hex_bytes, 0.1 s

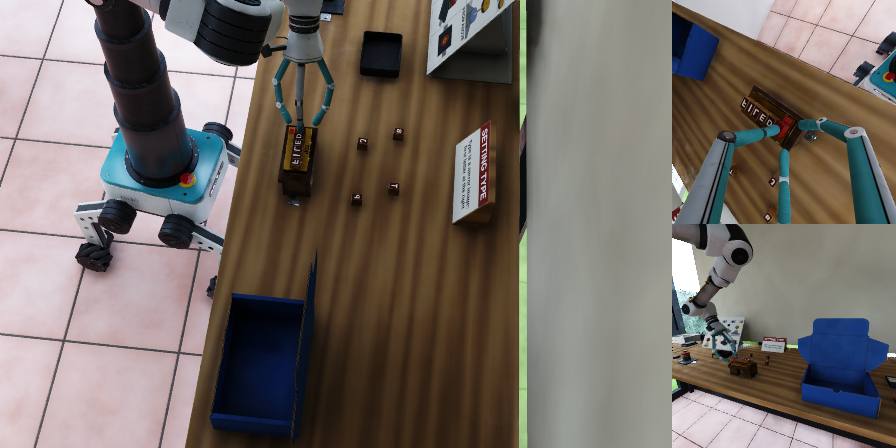R -49 1475 1062, -3 88 -47, 9 47 88, 38, tips 0 -14 202, 27 16 200, -27 16 200. Base. Camera 1568, 1 87 49, 100 -2 0

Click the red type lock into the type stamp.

800800800800800800DDB8008277E2800800800800800800800800800
